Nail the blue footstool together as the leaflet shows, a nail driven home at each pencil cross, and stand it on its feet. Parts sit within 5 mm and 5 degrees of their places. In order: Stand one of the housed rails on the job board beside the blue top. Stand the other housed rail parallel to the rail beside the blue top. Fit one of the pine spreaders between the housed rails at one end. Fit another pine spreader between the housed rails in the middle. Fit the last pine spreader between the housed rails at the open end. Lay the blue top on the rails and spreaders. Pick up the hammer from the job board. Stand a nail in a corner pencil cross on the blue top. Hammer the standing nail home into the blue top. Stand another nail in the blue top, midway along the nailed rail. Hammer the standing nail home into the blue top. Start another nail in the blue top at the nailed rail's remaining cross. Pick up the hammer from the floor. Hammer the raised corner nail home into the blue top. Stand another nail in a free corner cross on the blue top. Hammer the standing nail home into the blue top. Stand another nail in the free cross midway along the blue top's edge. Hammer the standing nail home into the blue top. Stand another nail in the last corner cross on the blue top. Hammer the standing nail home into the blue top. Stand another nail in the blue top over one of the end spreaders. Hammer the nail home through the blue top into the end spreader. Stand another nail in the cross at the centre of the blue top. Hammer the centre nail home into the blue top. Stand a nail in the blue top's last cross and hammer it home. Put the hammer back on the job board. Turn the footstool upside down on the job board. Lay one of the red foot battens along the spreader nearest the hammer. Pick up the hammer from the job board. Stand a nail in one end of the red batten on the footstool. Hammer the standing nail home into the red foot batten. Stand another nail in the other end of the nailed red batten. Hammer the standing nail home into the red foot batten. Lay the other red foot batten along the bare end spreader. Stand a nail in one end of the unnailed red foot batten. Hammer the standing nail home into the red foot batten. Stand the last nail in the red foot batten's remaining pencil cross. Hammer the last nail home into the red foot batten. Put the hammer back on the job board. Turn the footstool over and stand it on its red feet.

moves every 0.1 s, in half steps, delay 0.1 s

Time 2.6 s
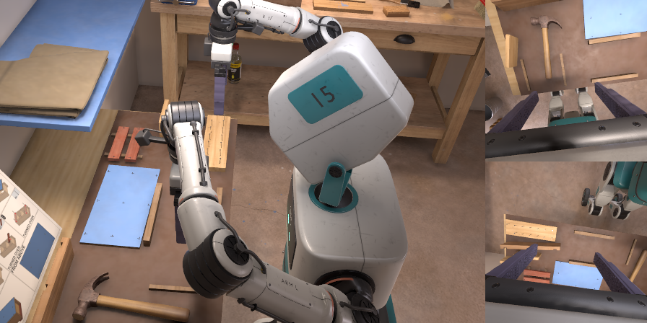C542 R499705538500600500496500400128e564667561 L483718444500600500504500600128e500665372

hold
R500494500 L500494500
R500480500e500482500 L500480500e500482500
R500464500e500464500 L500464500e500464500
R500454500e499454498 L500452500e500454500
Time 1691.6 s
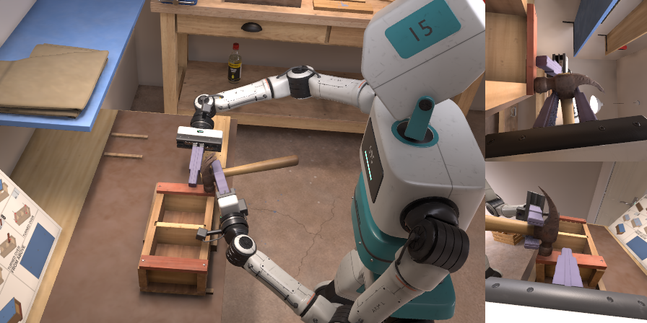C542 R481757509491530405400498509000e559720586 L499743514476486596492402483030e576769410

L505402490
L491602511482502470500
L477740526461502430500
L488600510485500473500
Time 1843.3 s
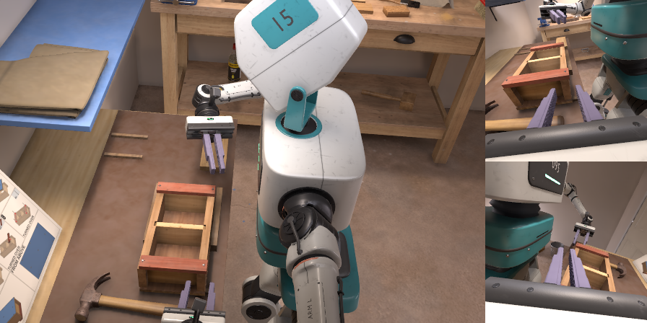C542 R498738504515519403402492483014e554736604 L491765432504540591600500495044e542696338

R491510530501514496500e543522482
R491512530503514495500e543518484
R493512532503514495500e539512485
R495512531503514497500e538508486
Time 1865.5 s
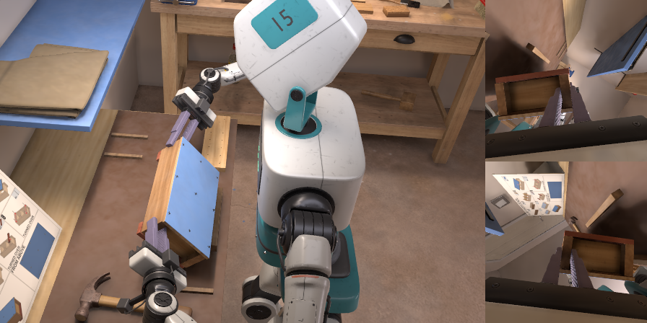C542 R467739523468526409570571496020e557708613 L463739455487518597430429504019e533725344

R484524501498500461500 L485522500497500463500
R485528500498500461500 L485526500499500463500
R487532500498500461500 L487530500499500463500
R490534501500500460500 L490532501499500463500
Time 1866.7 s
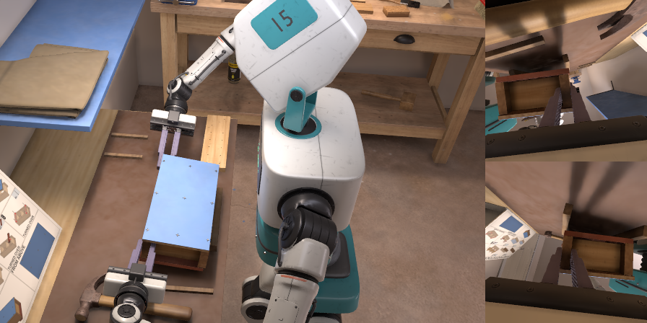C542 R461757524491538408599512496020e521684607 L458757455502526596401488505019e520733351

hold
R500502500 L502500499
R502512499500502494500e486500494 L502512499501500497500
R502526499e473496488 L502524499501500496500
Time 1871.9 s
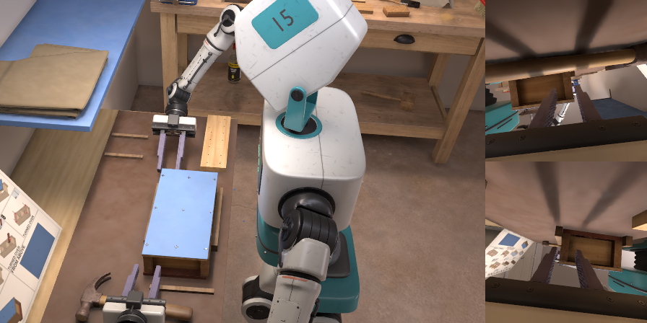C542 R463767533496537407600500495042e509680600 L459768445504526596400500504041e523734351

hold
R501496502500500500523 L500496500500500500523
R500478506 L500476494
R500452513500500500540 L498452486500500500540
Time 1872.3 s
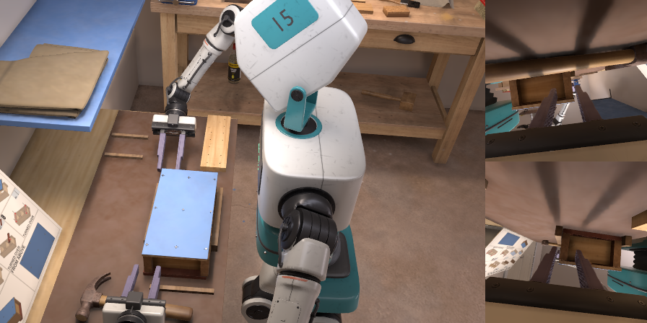C542 R463766533496537407600500496042e510679600 L459767445504526597400500505041e523733350

R500428519500500500540 L500428479500502500540
R501416523500500500540 L499416477500502500540
R502422520500500500540 L500424479500500500540
R503440516500498500540e523462495 L501440485500500500540
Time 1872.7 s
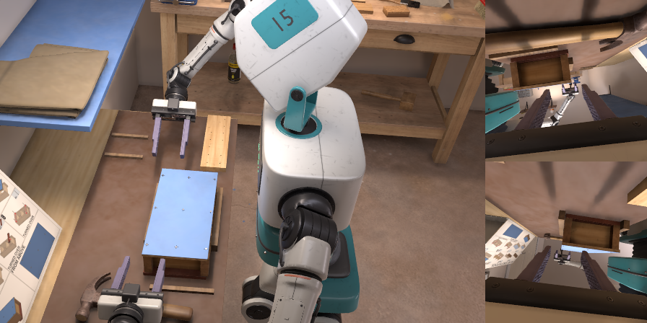C542 R463750537495538408600500495090e518669602 L458751441505526596400500505081e524725346

R501468508499498498530 L499466492500500500540
R499490503 L499490498502500499540
L498500501502500499530
hold
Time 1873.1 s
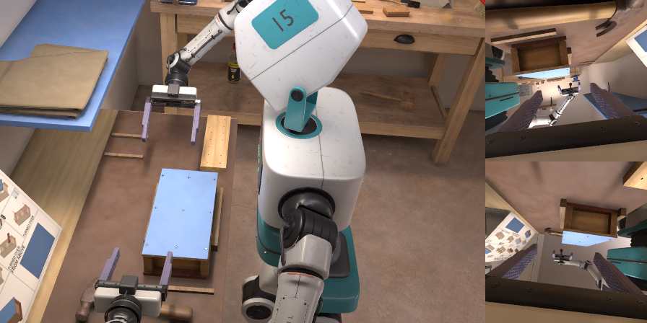C542 R463744539496538408600499495128e519666601 L459745439505526596400501505121e525723345

L500500500
hold
hold
hold
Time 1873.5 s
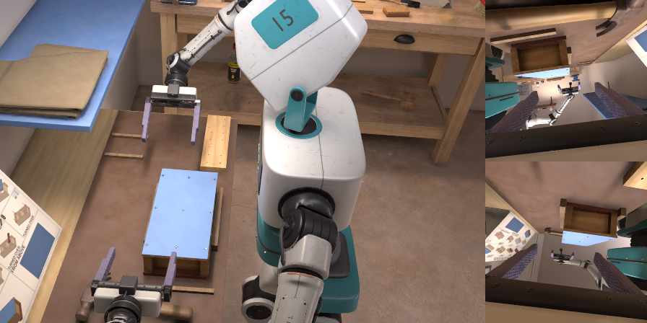C542 R463744539496538407600499496128e519666601 L459745439505526597400501505128e525723345

hold
hold
hold
hold
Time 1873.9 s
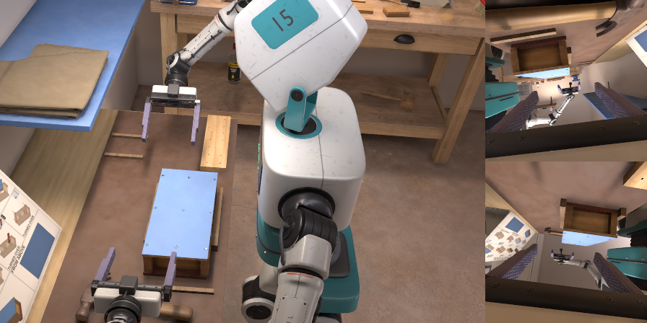C542 R463744539496538407600499496128e519666601 L459745439505526597400501505128e525723345

hold
hold
hold
hold
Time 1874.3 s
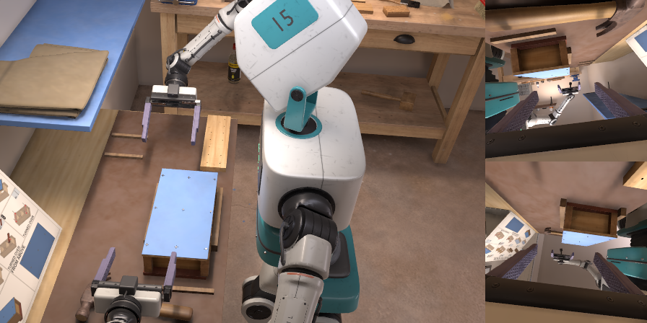C542 R463744539496538407600499496128e519666601 L459745439505526597400501505128e525723345

done
